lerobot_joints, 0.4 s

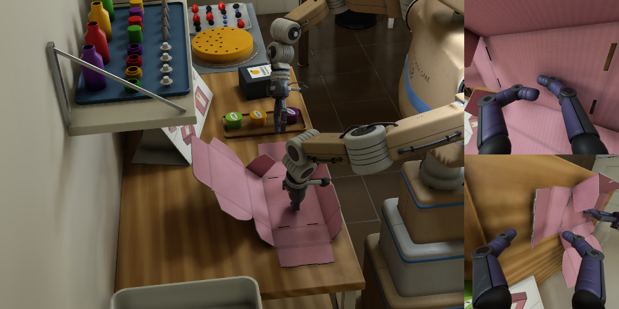R joints 77 54 -97 86 -46 22 31, 427 -257 73, 10 61 -79, -9 79 60, 79, tips 0 -51 146, 0 44 147. L joints 80 9 -110 68 -43 11 61, 433 32 16, 0 -43 -90, 3 90 -43, 0, tips 0 0 146, 0 -12 108. Torso joints 528. Base. Camera 660 1454 1237, -4 -81 -59, -99 9 -6
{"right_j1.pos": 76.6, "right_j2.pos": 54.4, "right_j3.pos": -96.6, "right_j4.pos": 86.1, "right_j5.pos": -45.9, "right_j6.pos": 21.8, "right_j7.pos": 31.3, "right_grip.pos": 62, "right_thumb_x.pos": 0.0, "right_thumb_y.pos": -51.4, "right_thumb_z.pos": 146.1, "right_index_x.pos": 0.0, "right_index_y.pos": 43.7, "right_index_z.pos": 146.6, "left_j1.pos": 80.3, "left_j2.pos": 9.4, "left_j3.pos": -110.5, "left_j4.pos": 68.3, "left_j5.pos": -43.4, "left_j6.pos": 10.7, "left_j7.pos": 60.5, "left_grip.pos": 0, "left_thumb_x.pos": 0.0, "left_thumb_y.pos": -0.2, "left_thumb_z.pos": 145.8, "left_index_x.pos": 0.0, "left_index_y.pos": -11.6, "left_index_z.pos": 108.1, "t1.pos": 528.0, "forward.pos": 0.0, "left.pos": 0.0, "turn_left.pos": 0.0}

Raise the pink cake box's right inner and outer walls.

{"right_j1.pos": 69.7, "right_j2.pos": 57.2, "right_j3.pos": -95.1, "right_j4.pos": 82.0, "right_j5.pos": -36.9, "right_j6.pos": 30.0, "right_j7.pos": 25.0, "right_grip.pos": 44, "right_thumb_x.pos": 0.0, "right_thumb_y.pos": -38.5, "right_thumb_z.pos": 146.2, "right_index_x.pos": 0.0, "right_index_y.pos": 31.8, "right_index_z.pos": 146.7, "left_j1.pos": 79.5, "left_j2.pos": 8.9, "left_j3.pos": -110.9, "left_j4.pos": 67.5, "left_j5.pos": -43.2, "left_j6.pos": 10.6, "left_j7.pos": 60.4, "left_grip.pos": 8, "left_thumb_x.pos": 0.0, "left_thumb_y.pos": 15.4, "left_thumb_z.pos": 151.9, "left_index_x.pos": 0.0, "left_index_y.pos": -11.8, "left_index_z.pos": 108.4, "t1.pos": 527.6, "forward.pos": 0.0, "left.pos": 0.0, "turn_left.pos": 0.0}
